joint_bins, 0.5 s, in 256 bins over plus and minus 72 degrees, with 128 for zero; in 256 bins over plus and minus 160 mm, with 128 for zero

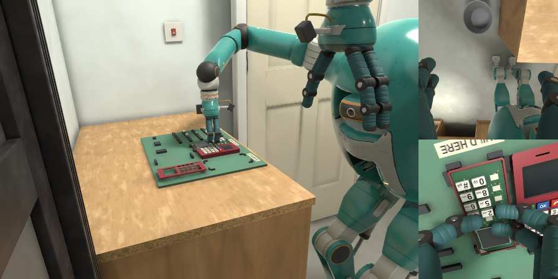R joints 119 89 -103 115 -81 66 146, 464 -296 24, 1 6 -100, 15 99 6, 11, tips 0 -15 129, 12 16 132, -12 10 130. L joints 137 84 -81 117 -61 98 -26, 413 217 243, 0 0 -100, 0 -100 0, 126, tips 0 75 145, 12 -74 147, -12 -74 147. Torso joints 384. Base. Camera 735 570 354, -27 -90 -33, -95 31 -5

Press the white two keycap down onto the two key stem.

131 127 130 131 129 132 133 27 128 129 128 128 128 128 128 131 129 128 128 128 128 128 128 128 255 128 128 128 128 128 128 128 128 128 128 128 128 128
